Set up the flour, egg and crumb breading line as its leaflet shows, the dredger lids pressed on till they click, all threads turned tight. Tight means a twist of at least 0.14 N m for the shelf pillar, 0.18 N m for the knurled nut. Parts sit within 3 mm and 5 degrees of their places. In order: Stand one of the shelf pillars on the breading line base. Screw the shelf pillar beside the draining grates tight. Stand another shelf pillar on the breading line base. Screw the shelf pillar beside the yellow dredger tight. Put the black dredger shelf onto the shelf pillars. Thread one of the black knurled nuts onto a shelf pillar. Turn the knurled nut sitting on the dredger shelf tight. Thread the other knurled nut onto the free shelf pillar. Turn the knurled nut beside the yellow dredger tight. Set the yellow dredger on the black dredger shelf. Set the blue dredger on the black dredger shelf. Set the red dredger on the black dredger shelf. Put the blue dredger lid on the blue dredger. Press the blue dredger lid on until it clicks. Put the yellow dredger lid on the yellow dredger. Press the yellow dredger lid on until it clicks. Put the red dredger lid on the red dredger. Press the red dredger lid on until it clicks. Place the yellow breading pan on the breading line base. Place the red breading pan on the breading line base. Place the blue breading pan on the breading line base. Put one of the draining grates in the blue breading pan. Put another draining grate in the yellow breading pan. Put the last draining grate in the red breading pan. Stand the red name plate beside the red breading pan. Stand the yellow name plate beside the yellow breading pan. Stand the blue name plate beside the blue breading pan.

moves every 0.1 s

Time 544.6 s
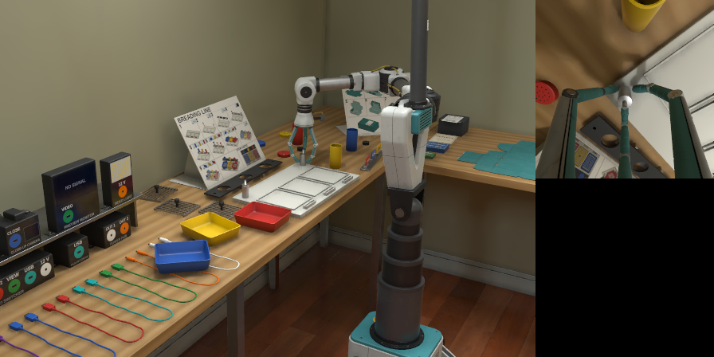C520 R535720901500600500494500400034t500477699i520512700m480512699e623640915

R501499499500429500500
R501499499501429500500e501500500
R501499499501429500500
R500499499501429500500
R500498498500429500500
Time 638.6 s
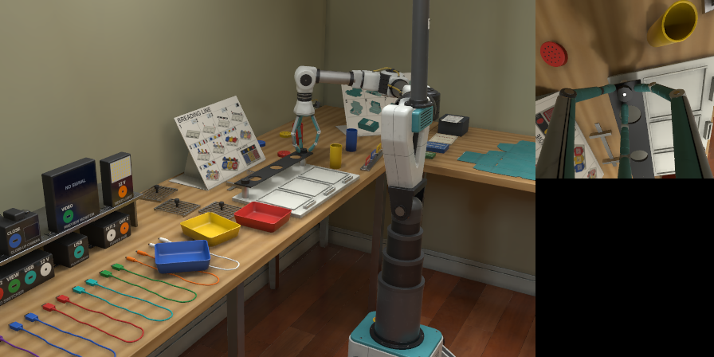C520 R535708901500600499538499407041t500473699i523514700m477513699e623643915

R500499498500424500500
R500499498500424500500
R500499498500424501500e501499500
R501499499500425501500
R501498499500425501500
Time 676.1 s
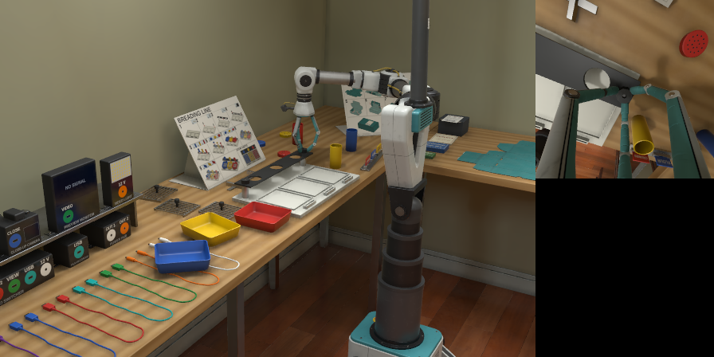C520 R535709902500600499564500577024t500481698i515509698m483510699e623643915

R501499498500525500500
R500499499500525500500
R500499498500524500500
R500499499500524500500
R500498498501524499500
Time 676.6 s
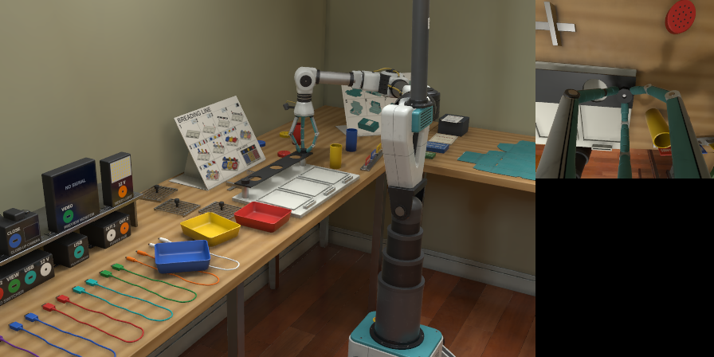C520 R535709902500600499585500553024t500481698i515509698m483510699e623643915

R500498498501524499500
R500498498500524500500
R501499498500524500500
R501499499500524500500
R501499498500524500500
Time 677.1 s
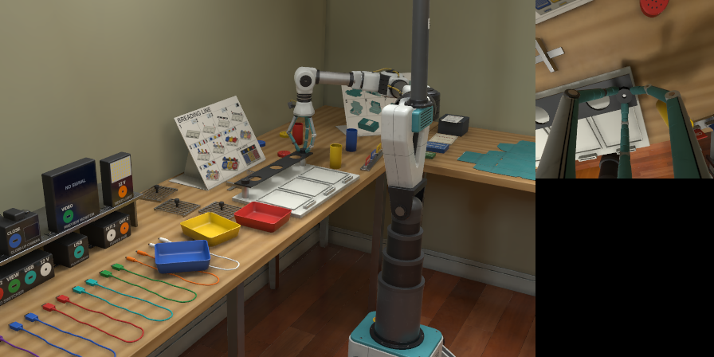C520 R535709902500600499599500517024t500481698i515509698m483510699e623643915

R500498498500524500500i467482484m534476482
R500498498500524500500e501498500
R500498499500524500500
R500499498501524500500
R500499498501524500500
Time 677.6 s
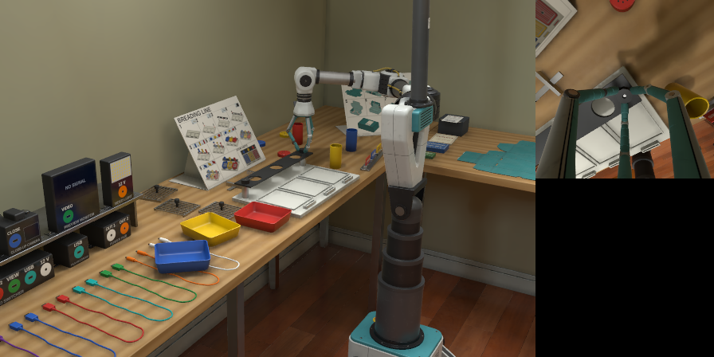C520 R535709902500600499599500485024t500481698i515509698m483510699e623643915

R501499498500524500500
R500498498500525500500
R500499498500525500500
R500499498500524500500
R500499498500524500500
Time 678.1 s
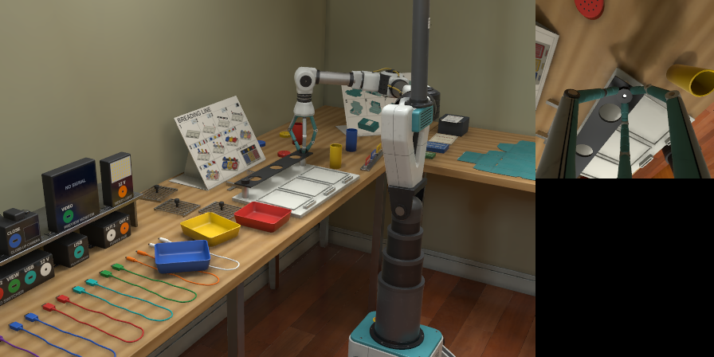C520 R535709901500600500586500449024t500481698i515509698m483510699e623643915

R500498498500524500500t500530488i463479481m537474479
R500498498500524500500
R500498498500524500500
R500498498500524500500
R500498499500524500500
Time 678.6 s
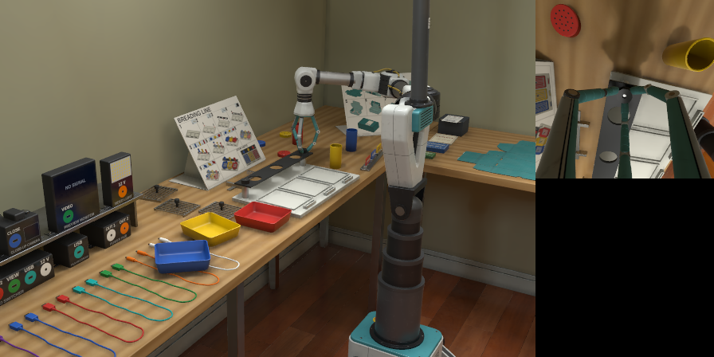C520 R535709901500600499563499422024t500481698i515509698m483510699e623643915

R500499499500524500500
R500499499500524500500e499498500
R500499498501524499500
R499498498501524499500
R499499498500524500500
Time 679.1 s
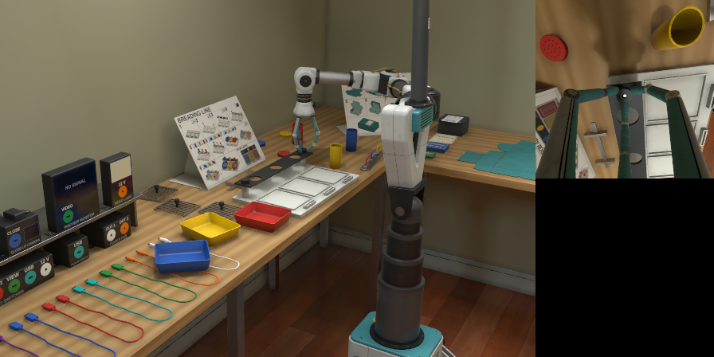C520 R535709901501600500535500406024t500481698i515509698m483510699e622643915

R500499499500525500500
R500499499500525500500
R500499499500524500500
R499499498500524500500
R499498499500524500500
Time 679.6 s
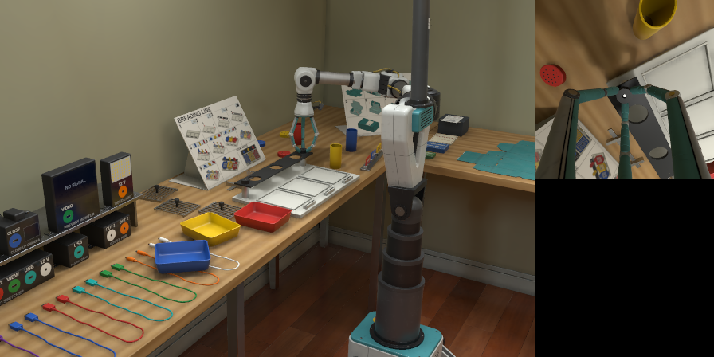C520 R535709901500600499497499400024t500481698i515509698m484510699e623643915

R499498499500524500500t500529489m537473479
R499498499501524500500
R499499499501524500500
R499499499501525500500
R499499499500525500500
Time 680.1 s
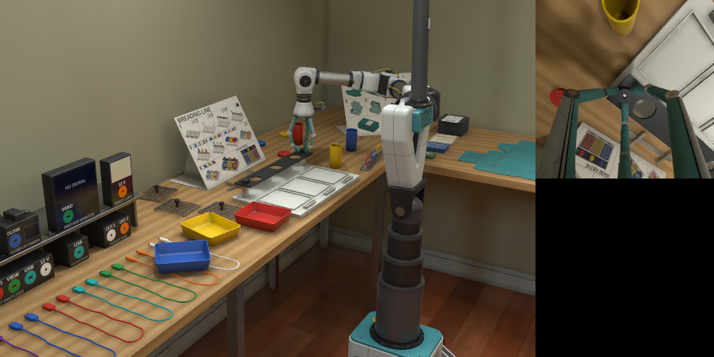C520 R535709901501600500462500407024t500481698i515508698m484510699e622644915

R500499499500524500500
R500499499500524501500e504499501
R500499500500524500500
R500498500500524500500
R499498500500524500500
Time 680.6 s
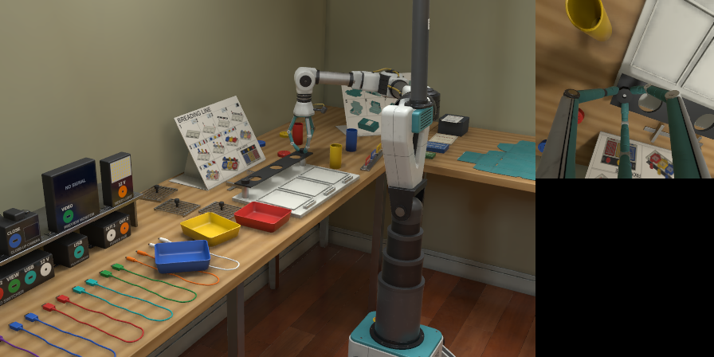C520 R535709901501600499433500426024t500481698i515508698m484510698e622643915

R499499499501524500500
R500499499501525500500i463480481m536472479
R500499499501525500500
R500499500500524500500
R500499500500521500500
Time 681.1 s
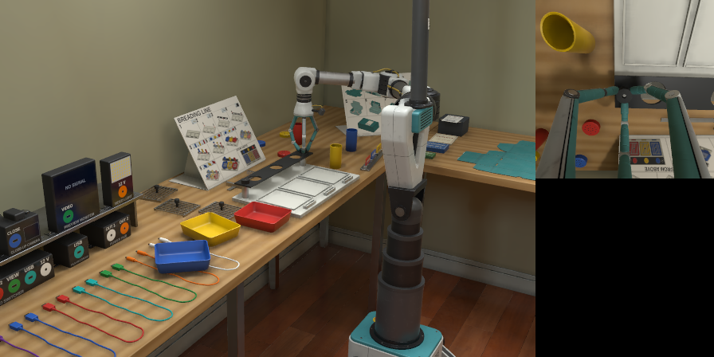C520 R535709901501600500411500454024t500481698i515508698m483509698e622644915

R500499500500514500500
hold
hold
hold
Rt500525491i469483485m532476483
Rt500511497i486493495m514489494
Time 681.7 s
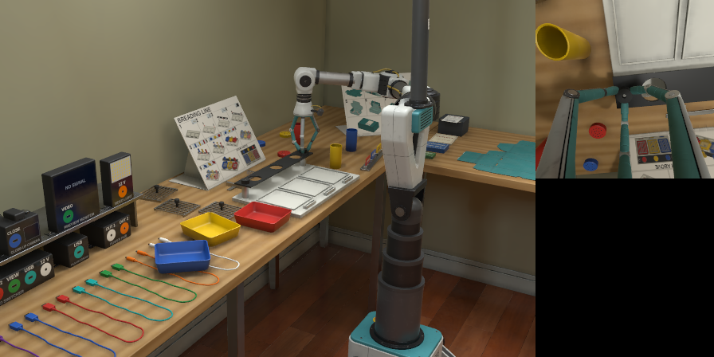C520 R535709901501600499407500463025t500481698i515509698m483509699e622644915

Rt500499500i500500501m500500501
Rt500499500i501501500m499500500
Rt500499500i501501500m498501500
Rt500499499i501501499
R500499499t500497500i502502500m497501500
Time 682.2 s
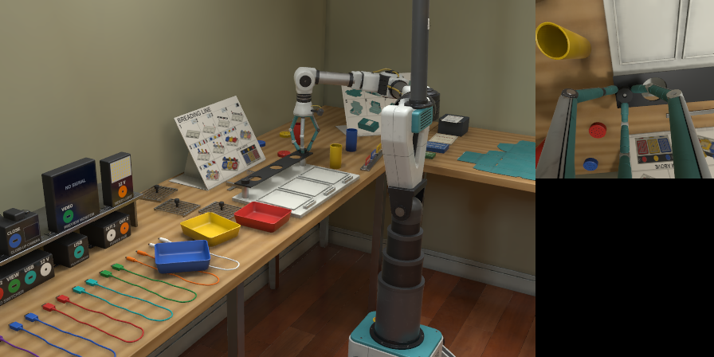C520 R535709901501600500407500463030t500478698i518510699m481511699e622644915

Rt500497500
Rt500499500i501501500m498501500
Rt500499500i503501500m498501500
R501498498500499500500t500499501i503502500m498501500
R501498498500482500500t500498501
R501497498500460501500m499501500
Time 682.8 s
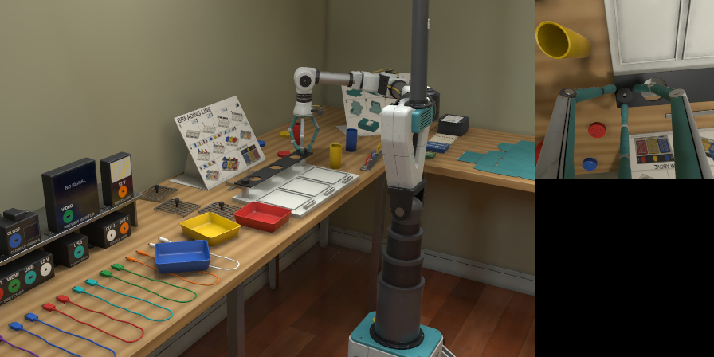C520 R535709901501600499409500459039t500474699i522513699m477513699e622644915

R500498499500442501500e502497500
R500498499500434501500
R500498499500432500500
R501499498500431500500
R501499498500431500500
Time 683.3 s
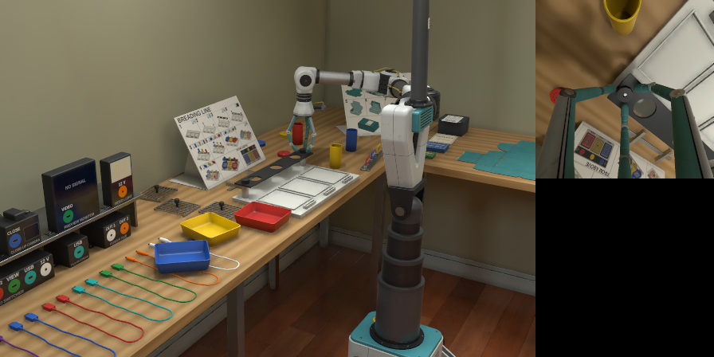C520 R535709901500600499466499406040t500474699i523513699m477513699e623643915

R500499498500431500500
R500498499500431501500
R500499499500430501500e500498500
R501499499500430501500
R501498498500430500500
